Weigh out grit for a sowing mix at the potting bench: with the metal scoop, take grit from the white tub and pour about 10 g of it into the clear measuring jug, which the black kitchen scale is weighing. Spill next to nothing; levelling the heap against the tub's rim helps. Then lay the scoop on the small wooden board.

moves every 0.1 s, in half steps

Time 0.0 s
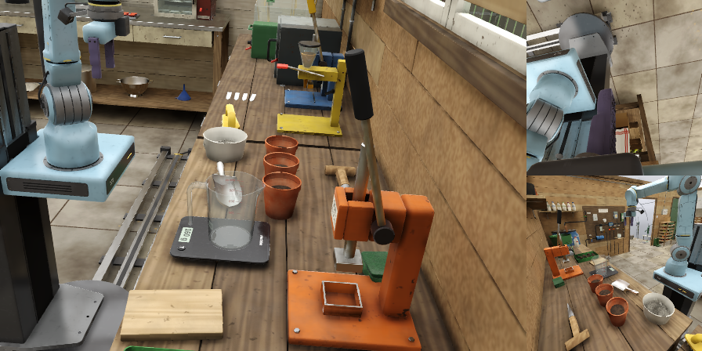C527 R425572508500600500496500400072e378518575

R500500500500500500478
R505506505500504500500
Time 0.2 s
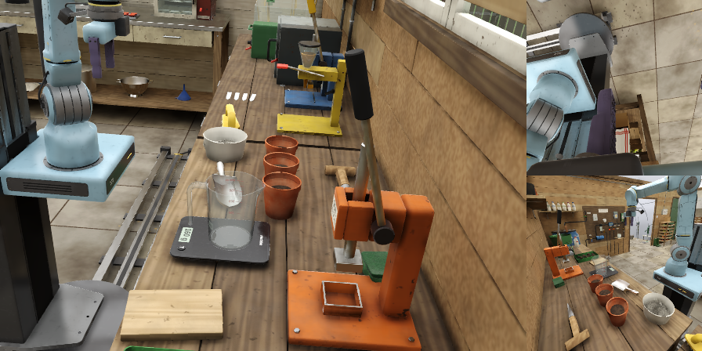C527 R425572508500600500496500400070e378518575

R512516514498512500500
R526532531496526501500
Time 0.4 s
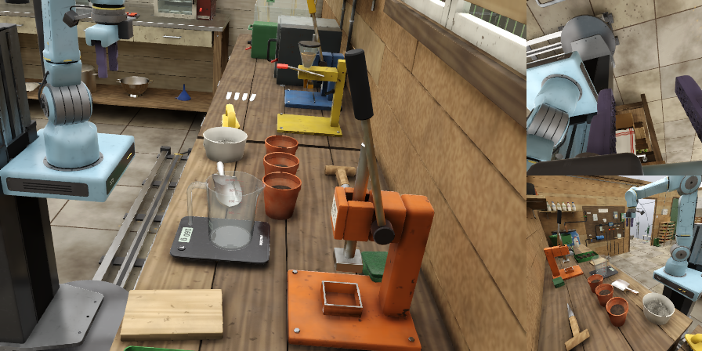C527 R426573510500600499491499400050e378518575

R540550548494540501500
R552562560495548503500
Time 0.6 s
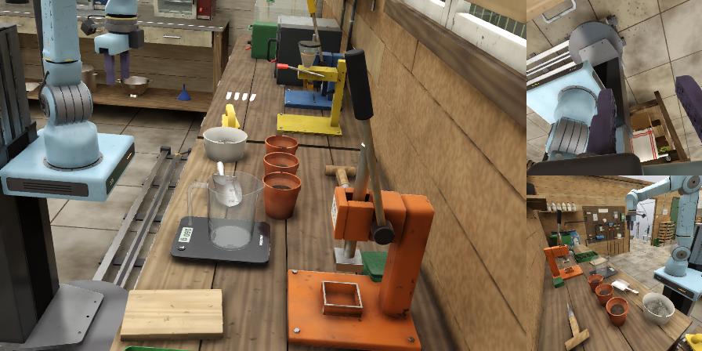C527 R432580516499600496472496404050e378518577

R554566563495550503500
R557570564493550504500
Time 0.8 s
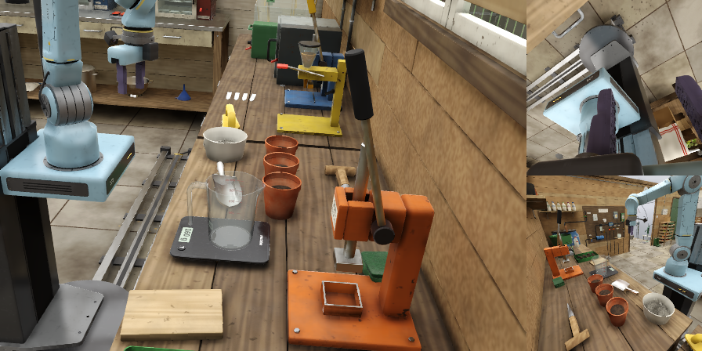C527 R438588523497600495455494411050e379518577

R559572566493550504500
R561574565495550503500
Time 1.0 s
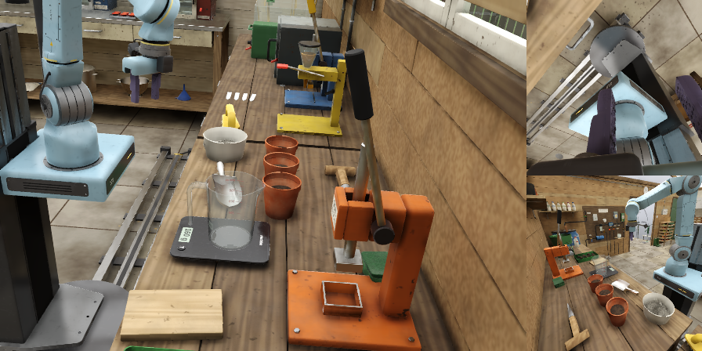C527 R445596531494600493439491421050e382519576

R561574565497548503500
R564578569495548505500
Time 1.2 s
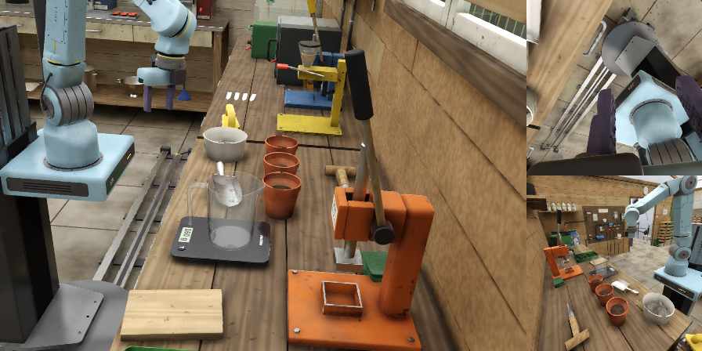C527 R450602536492599493429489430050e387520573

R566582570495546505500
R567584572497544505500
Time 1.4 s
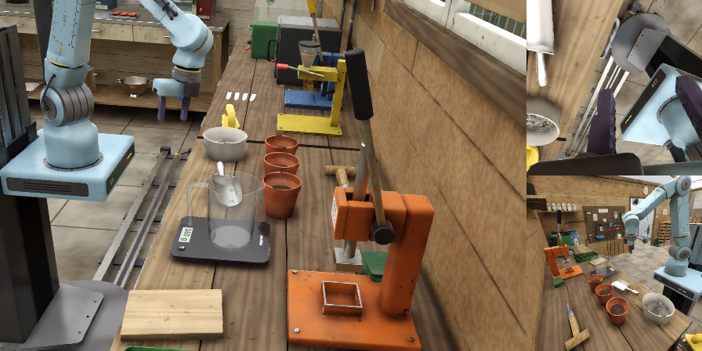C527 R457611544489599492419486444050e395522570

R566582570497542503500
R566582568497538503500
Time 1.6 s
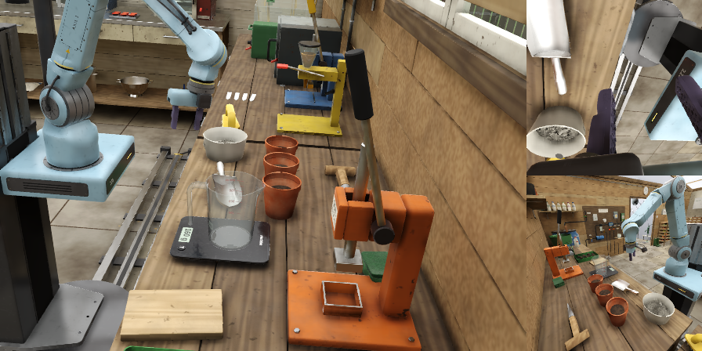C527 R464620551486599493411485457050e405525568

R566586570499534504500
R566584568499530504500
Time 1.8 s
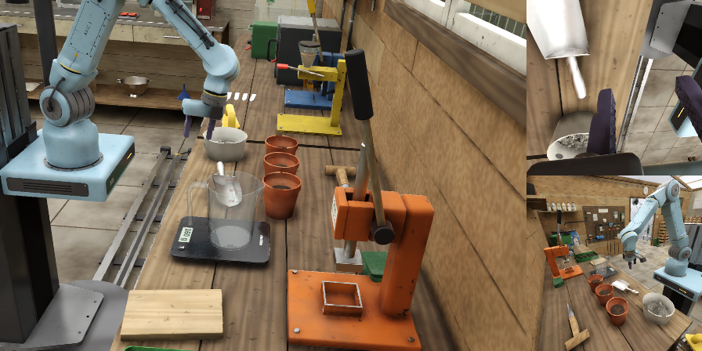C527 R473632561483598495406482472050e416529567

R564584567499524502500e593554502
R558584562500516500500
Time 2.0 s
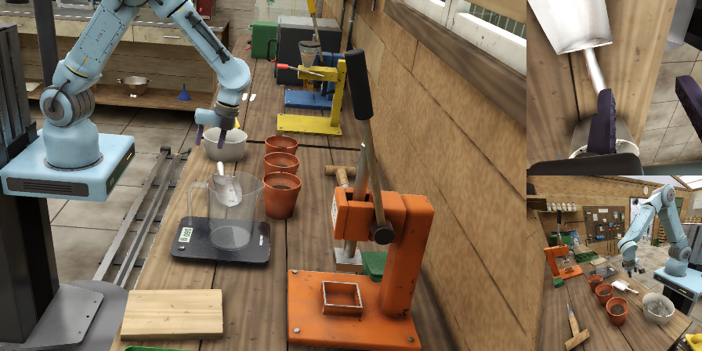C527 R479639567482598496404481478050e427536568

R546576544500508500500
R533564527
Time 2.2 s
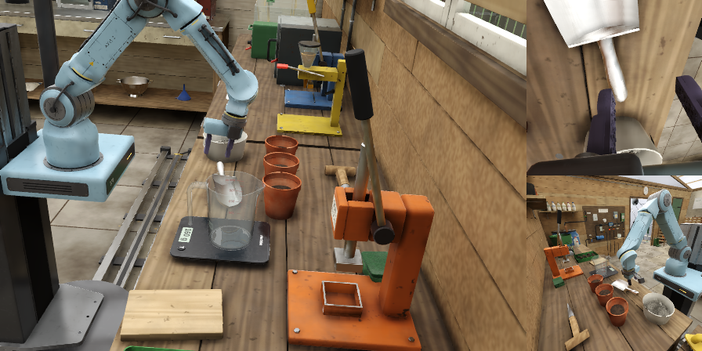C527 R485650573481598496404481481050e435541569

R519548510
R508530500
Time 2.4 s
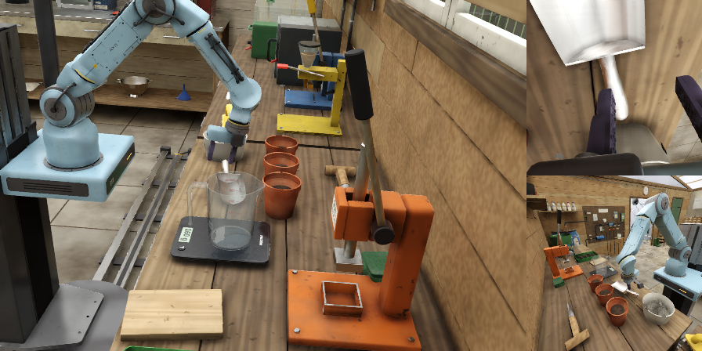C527 R487653574481598496404481482050e440545569

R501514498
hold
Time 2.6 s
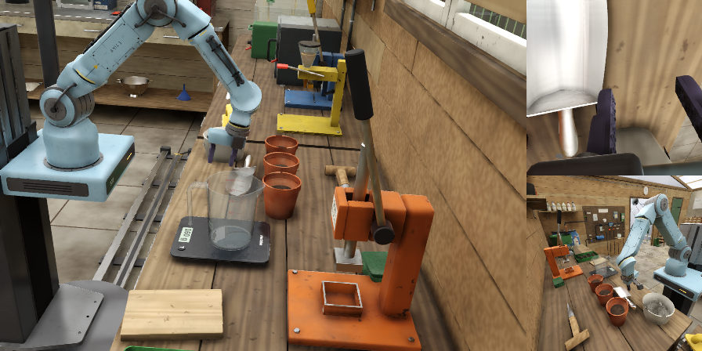C527 R487655574481598496404481481050e441546569

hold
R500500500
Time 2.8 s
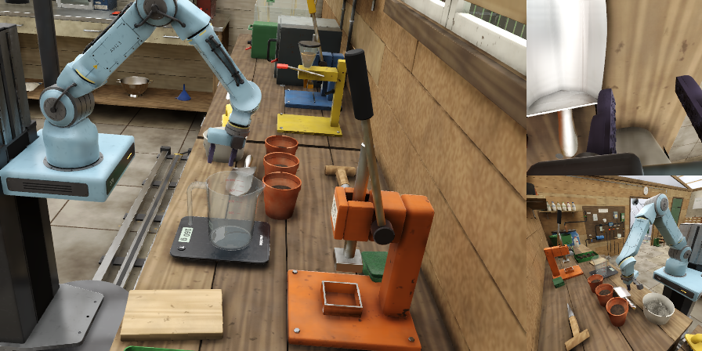C527 R487655573482598496404481481050e441546569

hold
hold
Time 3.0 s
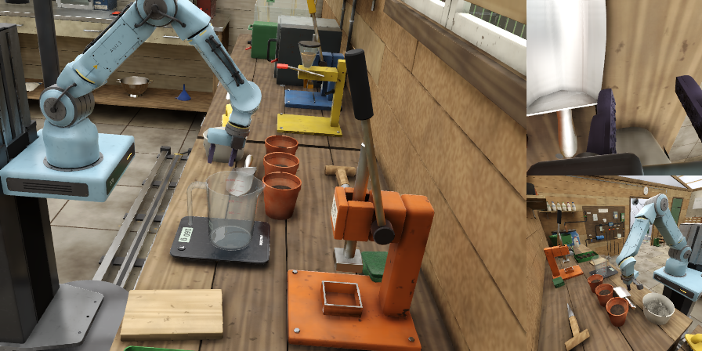C527 R487655573482598496404481481050e441546569

hold
R503500505501502496500
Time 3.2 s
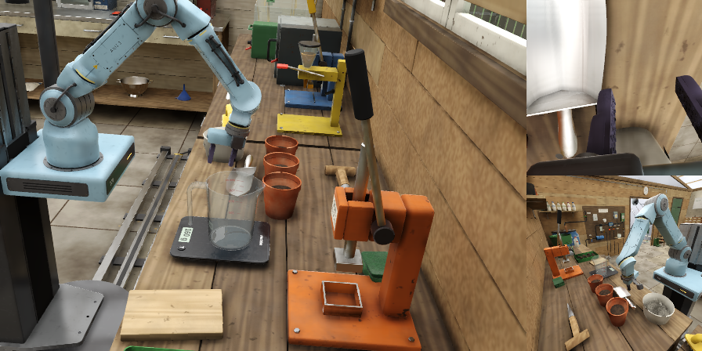C527 R487655573482598496403482482050e441546569

R511498510500506492500
R519496518501512487500
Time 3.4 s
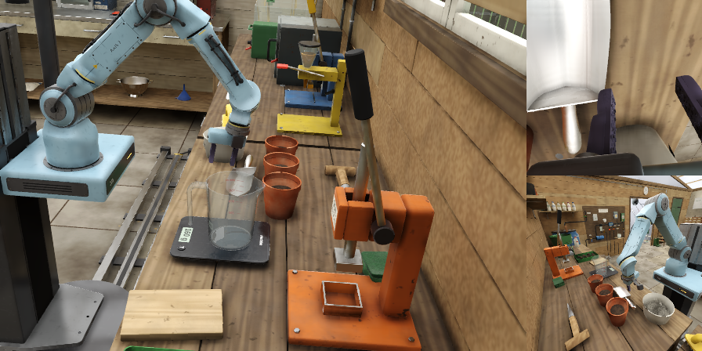C527 R488655575485599497402485485050e440546570

R528494524502516483500
R534492529503520477500
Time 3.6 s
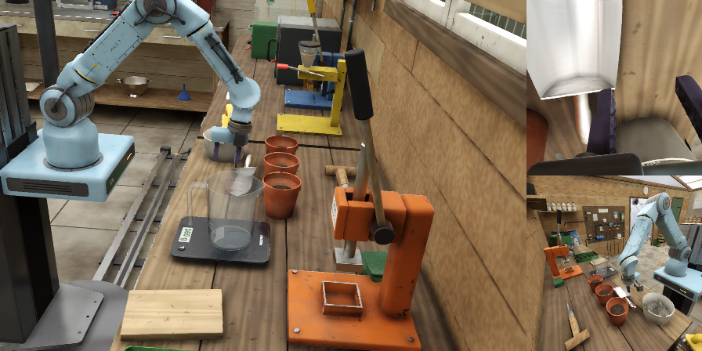C527 R491655577490600498401490489050e440545571

R539492534502524473500
R540492536499524471500
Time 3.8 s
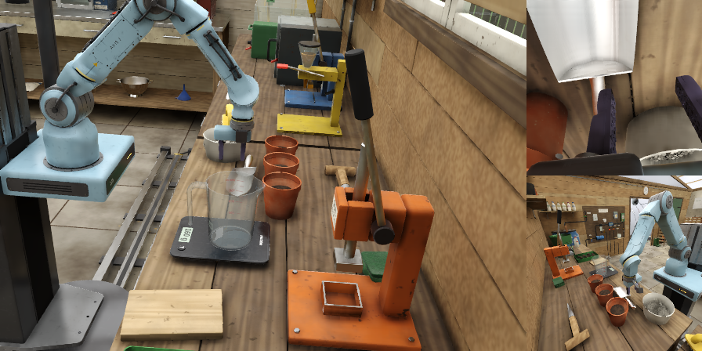C527 R496654582503600499400503501050e439544574

R539494534500522473500
R532498529499520478500
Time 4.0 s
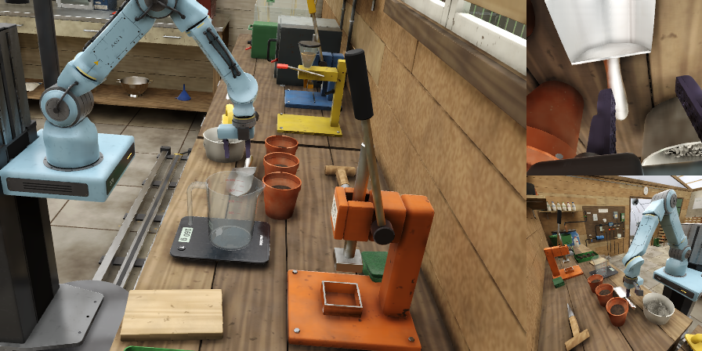C527 R500653585513599499401513509050e439543578

R526502522500516482500
R518504514499510488500
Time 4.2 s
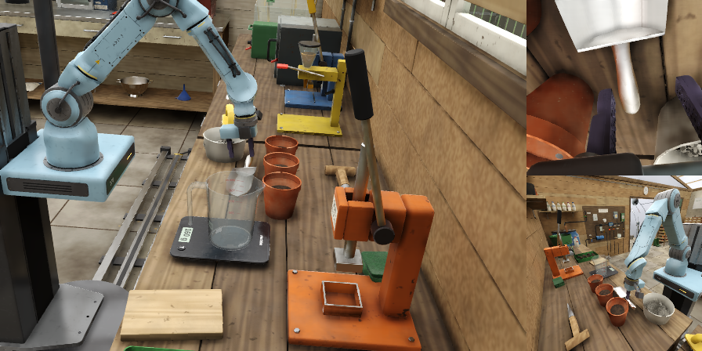C527 R503653588519598497403519514050e439543582

R507504504499504494500
R503504503500502498500
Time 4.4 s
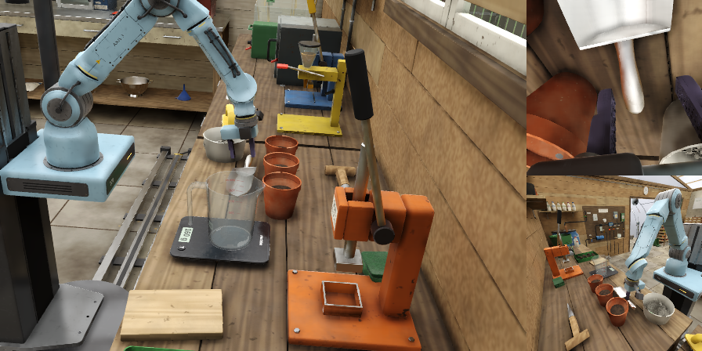C527 R503654588520598497403520515050e439543583

hold
hold
hold
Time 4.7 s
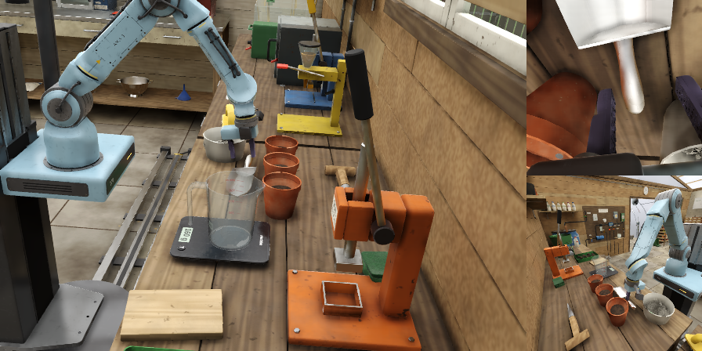C527 R503654588520598497403520515050e439543583

R502512489500498500490
R504526481500498502486
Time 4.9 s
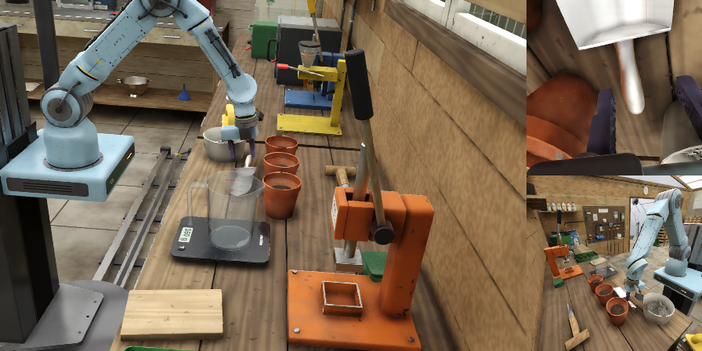C527 R503655588520598497403520515049e440544583

R502536473
R499540471500500502500
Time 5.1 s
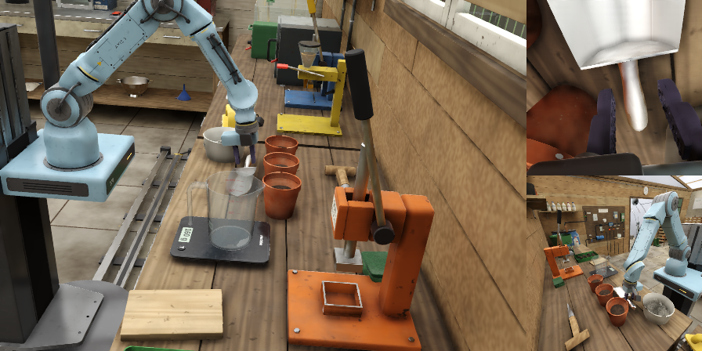C527 R504658585519598497403519514036e442546581

R498532476
R499522486
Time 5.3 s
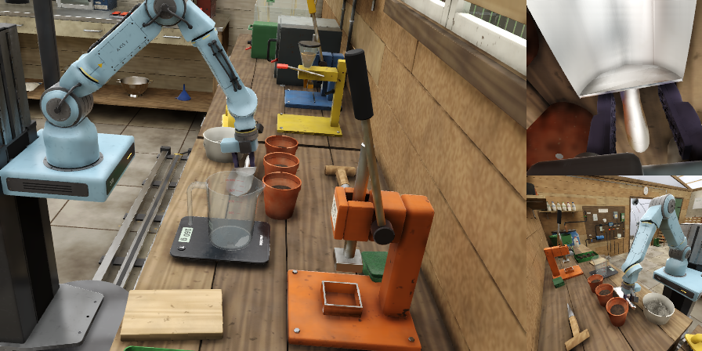C527 R504662582518598497403519515036e444548579

R498510492
hold
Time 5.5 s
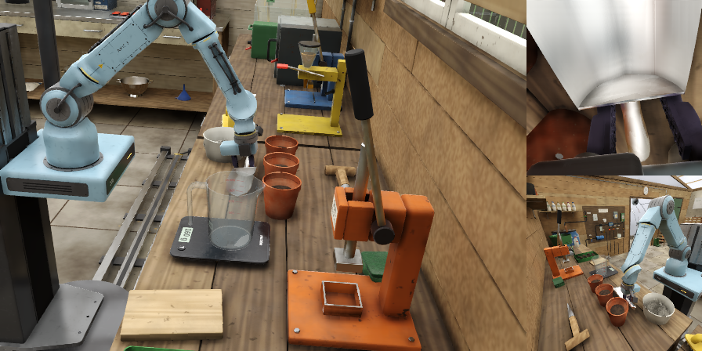C527 R503664581519598497403519514036e445549579

hold
hold
R496500499500498500488
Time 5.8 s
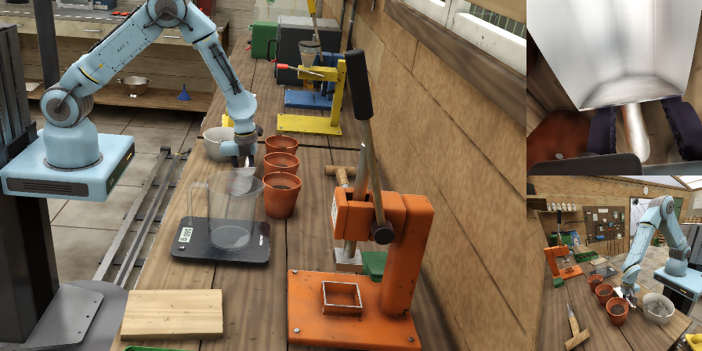C527 R503664581519598497403519515036e445549579

R493500498500498500464
hold
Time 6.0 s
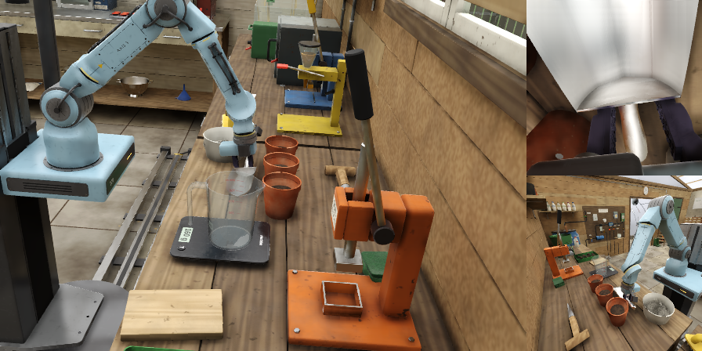C527 R503664581519598498403519514026e445549578

hold
hold
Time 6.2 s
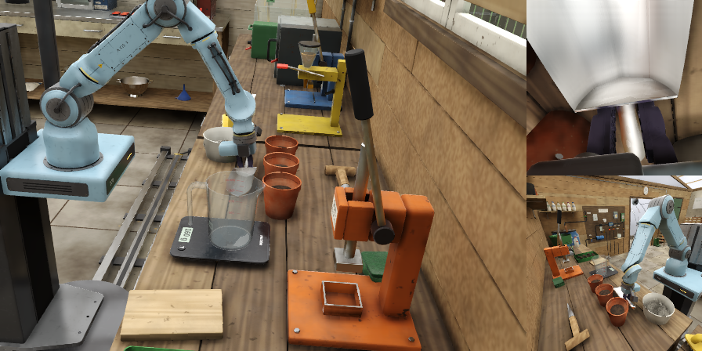C527 R503664581519598497403519514017e445549578

hold
hold
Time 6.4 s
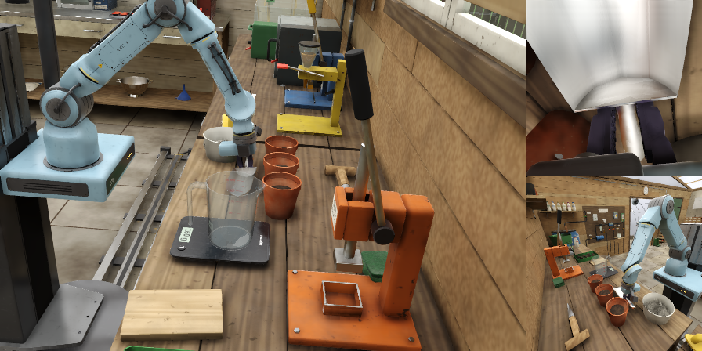C527 R503664581519598498403519514016e445549578

hold
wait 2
R500492500e495494497
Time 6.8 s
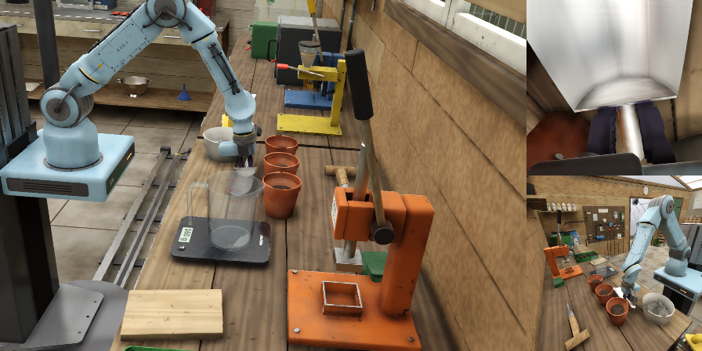C527 R503664581519598498403519514016e445549578

R499478502e486486495
R493456506502498500500e472474486
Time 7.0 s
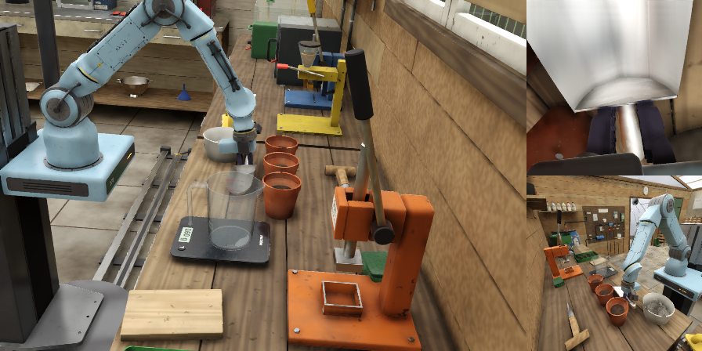C527 R502661581519598498403519514016e443547578

R485436514506492501500
R467424526515482504500
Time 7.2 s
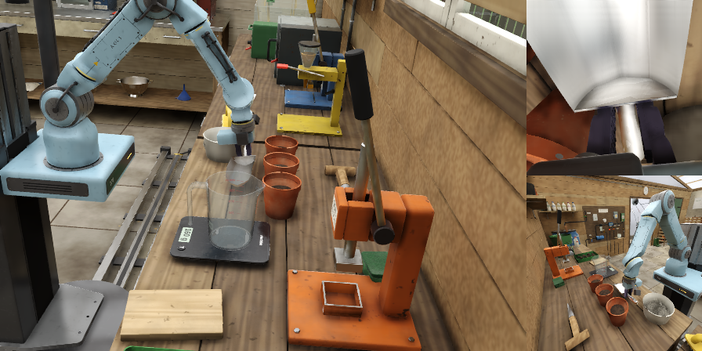C527 R501655582519598500402519512016e439543575

R450422541522472507500
R433430553529462509500
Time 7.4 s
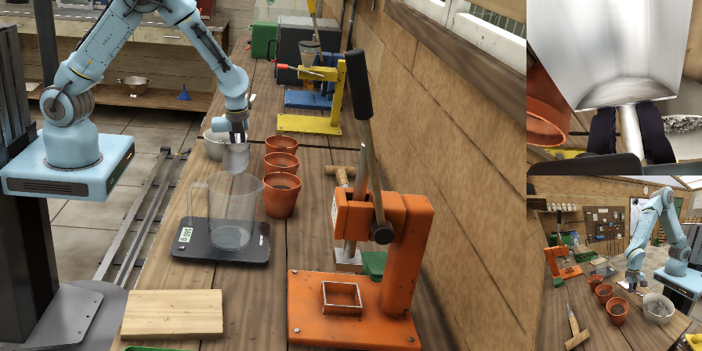C527 R494645588515598513401515500016e432539570

R419440565536456514500
R414446568537452518500
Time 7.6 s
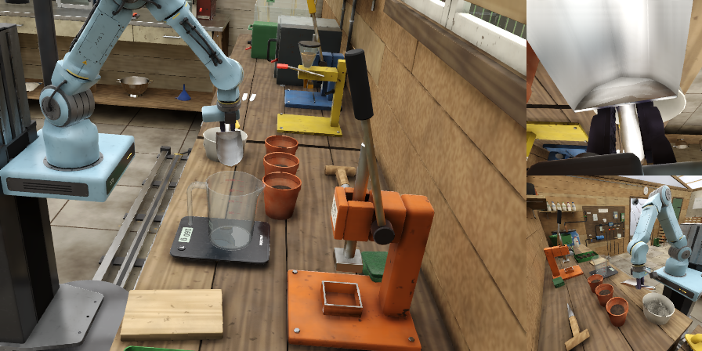C527 R485639595506596527402510485016e426536563

R410446569538448520500
R410440569536448522500e478502454
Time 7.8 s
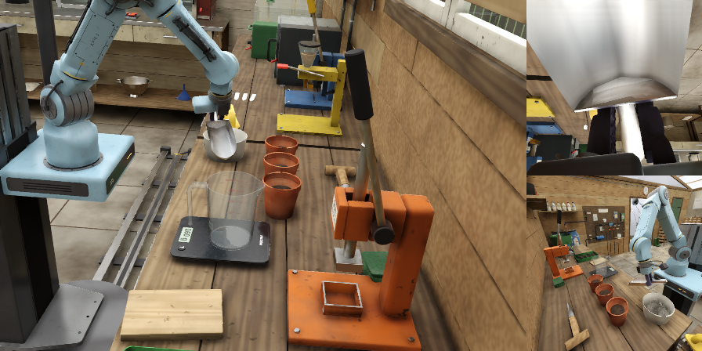C527 R475633602492591540406506467016e422535558

R411434567535448526500
R418436559531450525500
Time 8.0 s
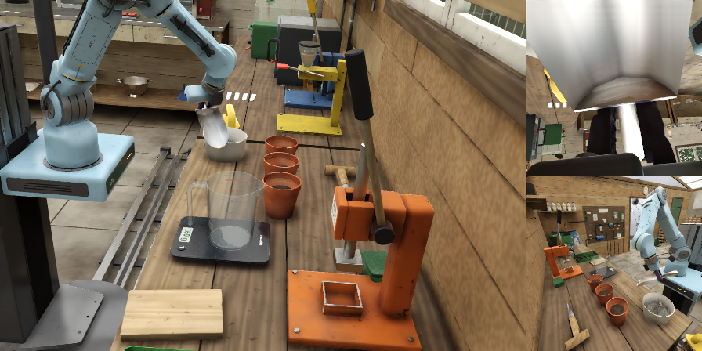C527 R465625609475585547413503450016e420535554

R426442553527456524500
R445456538519468518500
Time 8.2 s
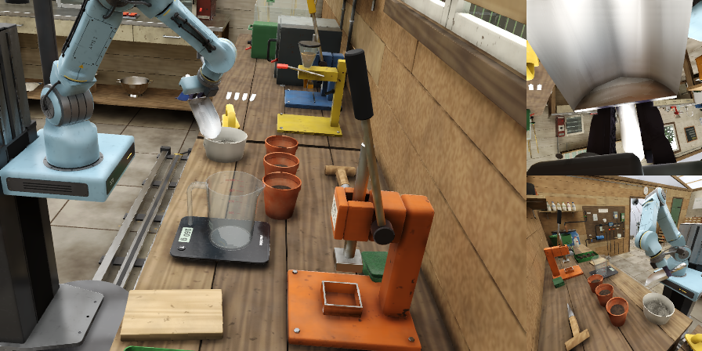C527 R458620615461578549422501438016e420535553

R466472523511478512500
R484488512506488507500
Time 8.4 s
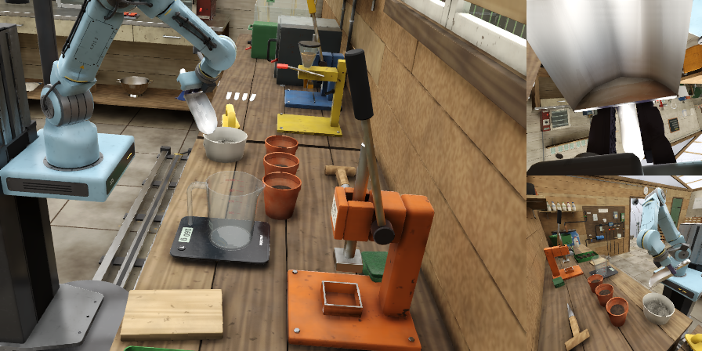C527 R455617616456575549426500433016e420536552

R495496505
hold
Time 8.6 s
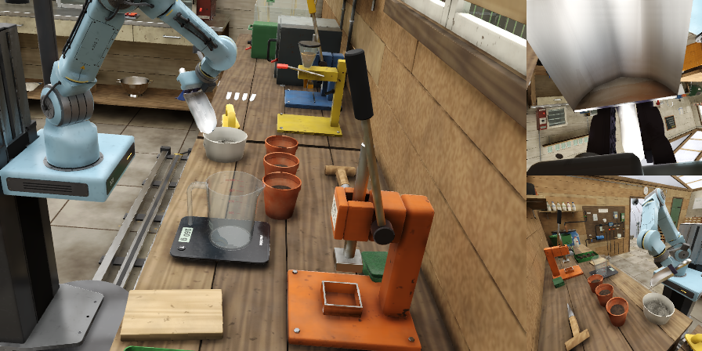C527 R455617617455575549427500432016e421536552

hold
R509498518503500503500
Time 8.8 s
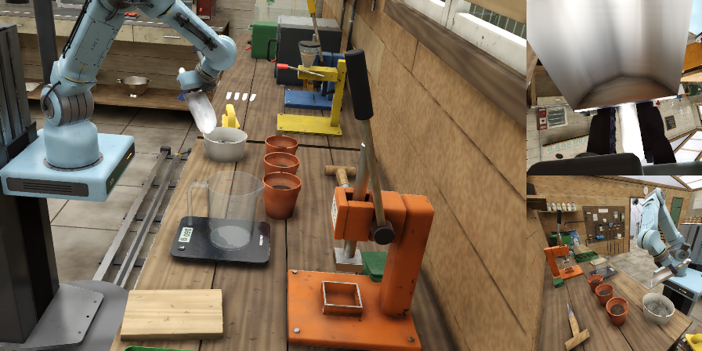C527 R455617617455574549426500432016e421536552

R518496541506500507500
R530492563511500510500
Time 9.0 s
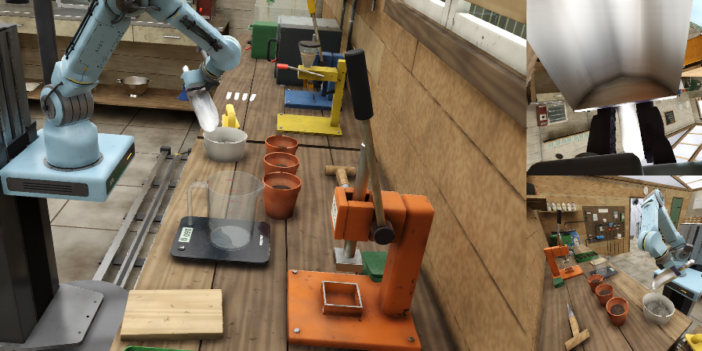C527 R457617623452571551427500432016e425538553

R533492576513502511500e564542511
R534500574513502511500
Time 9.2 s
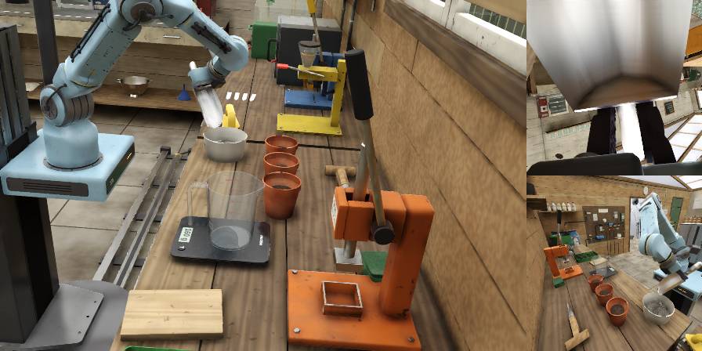C527 R461616631449566555426500432016e432542555

R531510560513500509500
R525530533508500506500
